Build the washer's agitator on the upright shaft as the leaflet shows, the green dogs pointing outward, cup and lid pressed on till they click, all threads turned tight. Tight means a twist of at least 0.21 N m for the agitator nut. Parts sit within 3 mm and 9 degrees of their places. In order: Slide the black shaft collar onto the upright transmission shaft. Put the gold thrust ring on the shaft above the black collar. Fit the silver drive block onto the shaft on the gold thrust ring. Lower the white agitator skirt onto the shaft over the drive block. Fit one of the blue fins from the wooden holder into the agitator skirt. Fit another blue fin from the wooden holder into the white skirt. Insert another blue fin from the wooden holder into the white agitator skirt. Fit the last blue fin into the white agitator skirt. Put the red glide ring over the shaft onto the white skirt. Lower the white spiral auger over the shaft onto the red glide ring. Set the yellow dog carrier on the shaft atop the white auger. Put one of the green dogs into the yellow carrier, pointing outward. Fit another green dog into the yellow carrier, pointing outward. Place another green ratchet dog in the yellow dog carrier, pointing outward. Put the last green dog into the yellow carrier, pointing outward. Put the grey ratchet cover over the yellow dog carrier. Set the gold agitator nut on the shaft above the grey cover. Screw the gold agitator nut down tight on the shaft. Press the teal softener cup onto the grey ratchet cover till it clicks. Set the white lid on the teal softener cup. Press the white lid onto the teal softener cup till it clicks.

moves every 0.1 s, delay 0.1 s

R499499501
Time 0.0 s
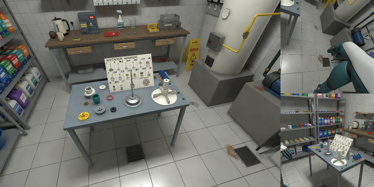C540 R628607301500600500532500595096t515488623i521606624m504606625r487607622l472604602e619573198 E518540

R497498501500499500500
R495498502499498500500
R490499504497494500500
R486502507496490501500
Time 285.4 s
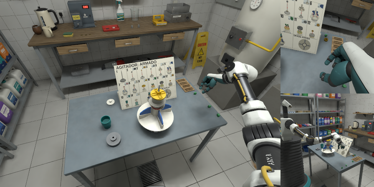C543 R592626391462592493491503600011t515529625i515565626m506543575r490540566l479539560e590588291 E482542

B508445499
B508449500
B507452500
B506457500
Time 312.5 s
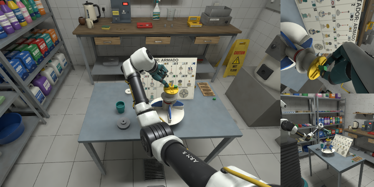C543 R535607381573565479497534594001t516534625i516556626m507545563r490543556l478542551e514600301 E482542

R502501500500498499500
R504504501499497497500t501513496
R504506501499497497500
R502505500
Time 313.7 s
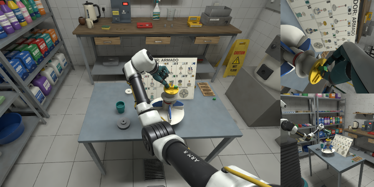C543 R537610383567570477507525597001t515534625i516556626m507545563r490543556l478542551e516600302 E482542

R502497495519502512500
R502498495518502511500
R502499496512500508500
R500500497506498503500
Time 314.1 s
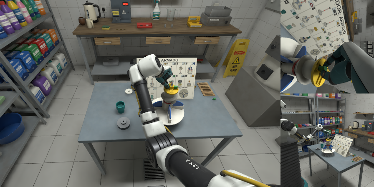C543 R537610382556583494508502600001t515534625i516555626m507545563r490543556l478542551e519608296 E482542

R500501497502492500500
R499501495501487500500
R500499495500489500500
R500499497500494500500
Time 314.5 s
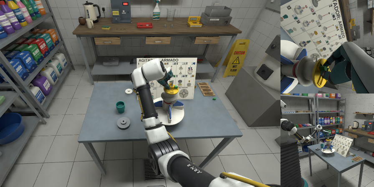C543 R537610381554584503496499600001t515534625i516556626m507545563r490543556l478542551e521612292 E482542

hold
hold
hold
Rt502512496i502489496
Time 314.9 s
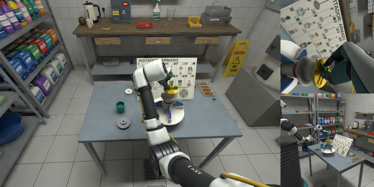C543 R537610381555584504493500600001t515534625i516556626m507545563r490543556l478542551e521613291 E482542

Rt501506498i501495498
Rt500499500i500501500
Rt500497500i500502500
Rt500496500i499504500
Rt500494500i499508499m500499503r500499502l500499502
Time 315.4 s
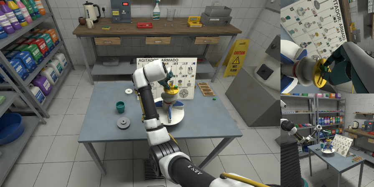C543 R538611381555584504493500600004t515532624i516558626m507545563r490543556l478542551e521613291 E482542

Rt500496500m500498504r501497503l501497503
Rt500499500i500504500m500497505r500498506l501498505
Rt500502500m500500506r500499504
Rm500501505r500500503l500500502
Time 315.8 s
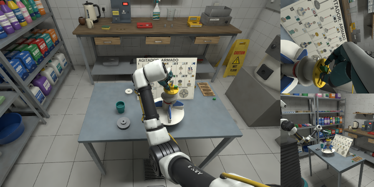C543 R538611381555584504494500600011t515527624i515565625m507543567r490540560l479539554e521613291 E482542

Rt500501500r500500502l500500502
Rm499500502r500500502
Rm499500502r500500502
Rr500500502l501500502
R497496498t500499500r500500502
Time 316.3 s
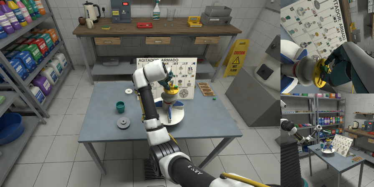C543 R538611381555584504494500600010t515529624i516565626m506543572r490540564l478539558e521613291 E482542

R488487498m500500501
R481477498499500501500i499500500
R481465503498500503500
R492459510497499505500
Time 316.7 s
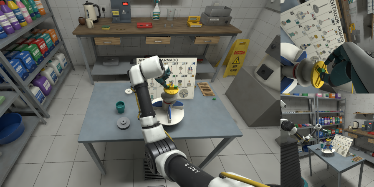C543 R533606381554584503494500600011t515528624i515565626m506543574r490540566l479539559e518611292 E482542

R512458519495498508500
R531463525494497511500
R546473527494497512500
R552482526494496512500
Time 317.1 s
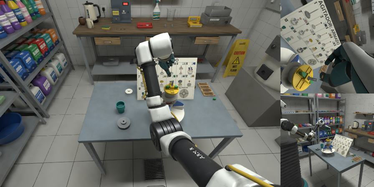C543 R539592388544590499491506599011t515528624i515565626m506543574r490540566l479539559e523599305 E482542

R555491524495495512500
R555497522495495513500
R553504519496495513500
R547508515497496512500
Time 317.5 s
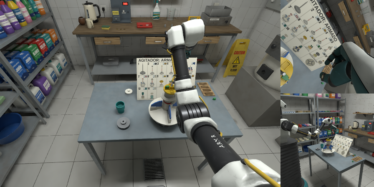C543 R556589396532595494484511598011t515528624i515565626m506543574r490540566l479539559e544589314 E482542

R530507509
R512502503500499503500
hold
hold
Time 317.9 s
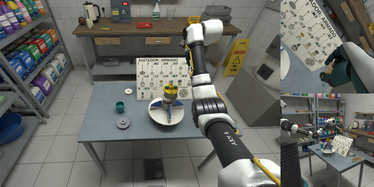C543 R569592401521597492480512597011t515528624i515565626m506543574r490540566l479539559e556584315 E482542

hold
hold
hold
R500499498
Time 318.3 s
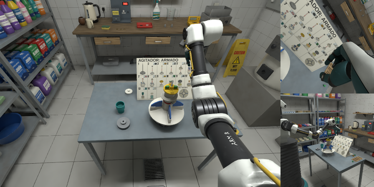C543 R569592401521597492479512597011t515528624i515565626m506543574r490540566l479539559e556584315 E482542

hold
hold
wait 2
B502494503
B506484507
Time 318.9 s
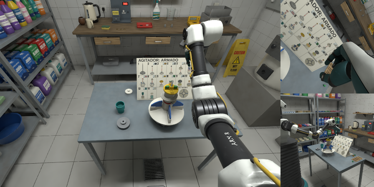C543 R569593400521597492480512597011t515528624i515565626m506543574r490540566l479539559e557584315 E482542

B510472513
B513462517
B517453522
B520445525
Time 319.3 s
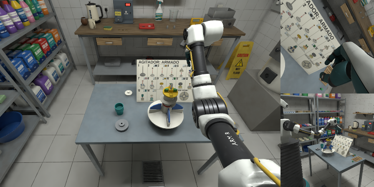C543 R570592401522597493480512597011t515528624i515565626m506543574r490540566l479539559e558584316 E482542

B522441528
B523437529
B525435531
B525435530
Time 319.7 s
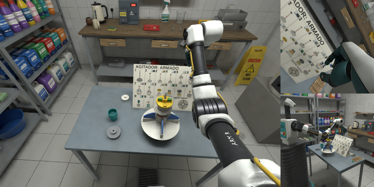C543 R569593401521597492480512597011t515528624i515565626m506543574r490540566l479539559e559584318 E482542

B523438529
R498497498 B521441527
B519446525
B517454521
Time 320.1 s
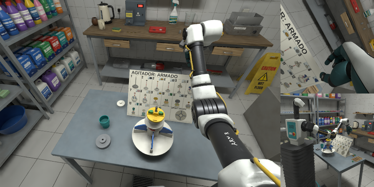C544 R569593400521597492479512597011t515528624i515565626m506543574r490540566l479539559e558584317 E482542

B514463517
B510474513
B505485507
hold
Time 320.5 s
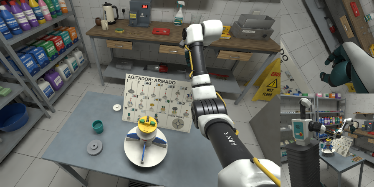C544 R568593400521597492479512597011t515528624i515565626m506543574r490540566l479539559e555584314 E482542

hold
hold
hold
hold
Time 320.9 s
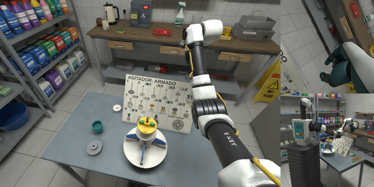C543 R569592400522597493479512597011t515528624i515565626m506543574r490540566l479539559e557584315 E482542

hold
hold
hold
hold
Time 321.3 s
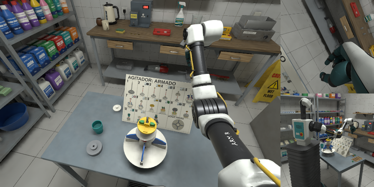C544 R569593400521597492480512597011t515528624i515565626m506543574r490540566l479539559e557584315 E482542

hold
hold
R510513504499499504500
R522529510499497507500
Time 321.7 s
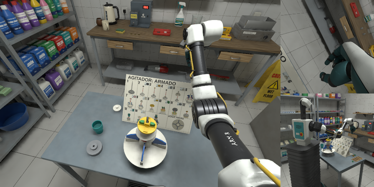C543 R569593400521597492480512597011t515528624i515565626m506543574r490540566l479539559e557584315 E482542

R533544512499496510500
R535548511500496512500
R535550506501498513500
R534551502502499513500
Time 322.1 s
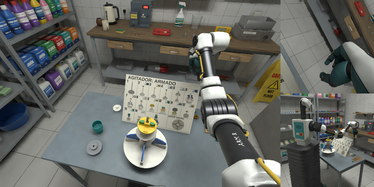C543 R577605404512599492475511596011t515528624i515565626m506543574r490540566l479539559e565583313 E482542

R532552495502500512500
R530553488502500511500
R526553480501501509500
R522553475501501507500
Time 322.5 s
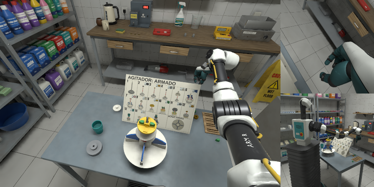C543 R590627404494600493472505596011t515528624i515565626m506543574r490540566l479539559e573581311 E482542

R517553472501501506500
R514553470501502505500
R510551471501503503500
R509546473501503502500
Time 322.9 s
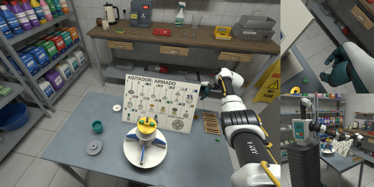C543 R597649395485599494473502596011t515528624i515565626m506543574r490540566l479539559e579588304 E482542

R505528482501502501500
R502511491
hold
hold
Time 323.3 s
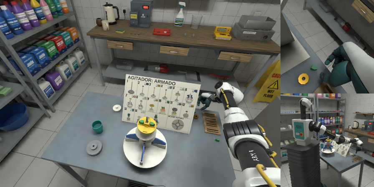C543 R600662389483598496476500597011t515528624i515565626m506543574r490540566l479539559e581593299 E482542

hold
hold
R498497497
R497496497
R497496497
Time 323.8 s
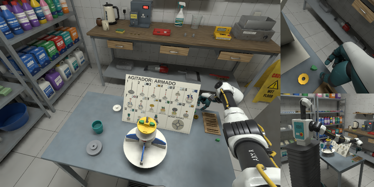C543 R600662389483598496476500597011t515528624i515565626m506543574r490540566l479539559e581593299 E482542

R498496497
hold
hold
hold
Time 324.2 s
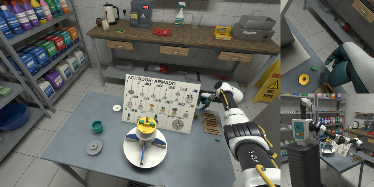C543 R600661388483599496476500597011t515528624i515565626m506543574r490540566l479539559e582594298 E482542

R503493493503504501500
R505489487506507502500
R506486481508510502500
R503484480510511502500
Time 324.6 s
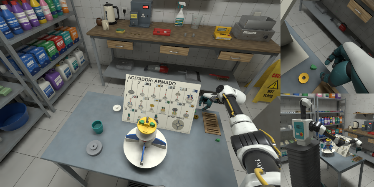C544 R601659386482598501481496598011t515528624i515565626m506543574r490540566l479539559e587597290 E482542

R499487484508508502500
R497492491505504502500
hold
hold
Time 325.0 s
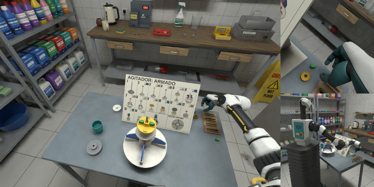C543 R601656382481597512491486599011t515528624i515565626m506543574r490540566l479539559e598598276 E482542

hold
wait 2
R499498499
hold
R499499500
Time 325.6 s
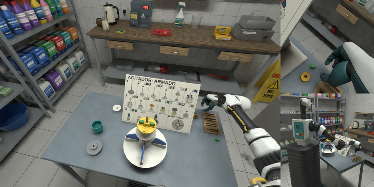C543 R601656382480597511491487599011t515528624i515565626m506543574r490540566l479539559e598598275 E482542

hold
hold
hold
B499499500
B496494500
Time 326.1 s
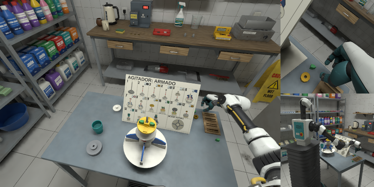C543 R601656382480597511491487599011t515528624i515565626m506543574r490540566l479539559e597598276 E482542

B491486501
B487479501
B485476501
B486478501
